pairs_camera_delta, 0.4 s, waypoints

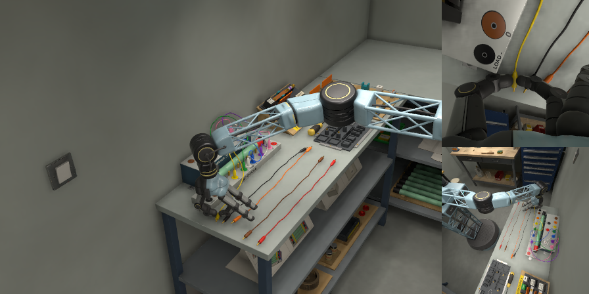R -8 240 1690, 17 85 50, 96 -3 -28, 4, tips 0 -16 159, 30 125 157, 0 11 161, -30 125 157. Base. Camera 1099, -7 -85 -52

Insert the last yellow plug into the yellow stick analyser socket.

position x=+0 y=-6 z=-4 rotation rx=+0.0 ry=-0.1 rz=-0.1 grip=-4 thumb thumb_x=+0 thumb_y=+17 thumb_z=-12 index index_x=+0 index_y=-8 index_z=+7 middle middle_x=+0 middle_y=-27 middle_z=-21 ring ring_x=+0 ring_y=-8 ring_z=+7 | base forward=+0 left=+0 turn_left=+0.0
